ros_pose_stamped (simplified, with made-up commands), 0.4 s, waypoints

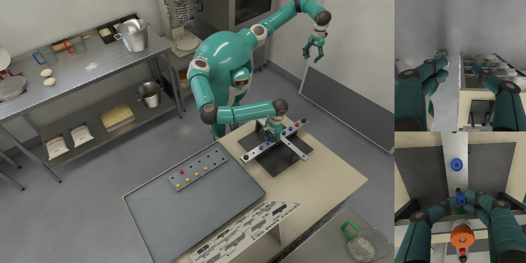R 495 -182 102, -6 0 -100, -99 15 6, 9, tips 0 -14 145, 12 13 146, -12 12 146. L 340 369 221, 1 0 -100, 99 -14 1, 40, tips 0 29 146, 12 -29 146, -12 -28 146. Base. Camera 892 -880 1099, -53 36 -76, 65 75 -10
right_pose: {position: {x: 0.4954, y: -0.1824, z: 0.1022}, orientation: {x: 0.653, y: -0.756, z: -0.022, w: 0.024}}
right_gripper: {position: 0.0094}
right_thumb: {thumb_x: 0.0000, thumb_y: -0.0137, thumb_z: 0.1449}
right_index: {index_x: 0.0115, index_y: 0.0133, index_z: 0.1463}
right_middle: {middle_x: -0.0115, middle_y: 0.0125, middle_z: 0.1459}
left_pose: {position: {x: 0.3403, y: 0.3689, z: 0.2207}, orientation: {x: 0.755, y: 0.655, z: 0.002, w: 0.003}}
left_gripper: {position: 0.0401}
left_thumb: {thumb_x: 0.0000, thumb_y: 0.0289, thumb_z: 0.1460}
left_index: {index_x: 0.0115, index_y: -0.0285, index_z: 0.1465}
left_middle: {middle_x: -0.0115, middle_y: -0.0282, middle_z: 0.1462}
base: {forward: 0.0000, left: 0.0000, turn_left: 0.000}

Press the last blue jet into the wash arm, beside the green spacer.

right_pose: {position: {x: 0.4984, y: -0.1902, z: 0.0927}, orientation: {x: 0.653, y: -0.757, z: -0.022, w: 0.024}}
right_gripper: {position: 0.0000}
right_thumb: {thumb_x: 0.0000, thumb_y: -0.0026, thumb_z: 0.1400}
right_index: {index_x: 0.0115, index_y: 0.0027, index_z: 0.1422}
right_middle: {middle_x: -0.0115, middle_y: 0.0053, middle_z: 0.1431}
left_pose: {position: {x: 0.3406, y: 0.3687, z: 0.2207}, orientation: {x: 0.755, y: 0.655, z: 0.002, w: 0.003}}
left_gripper: {position: 0.0403}
left_thumb: {thumb_x: 0.0000, thumb_y: 0.0290, thumb_z: 0.1460}
left_index: {index_x: 0.0115, index_y: -0.0290, index_z: 0.1467}
left_middle: {middle_x: -0.0115, middle_y: -0.0287, middle_z: 0.1469}
base: {forward: 0.0000, left: -0.0002, turn_left: 0.000}
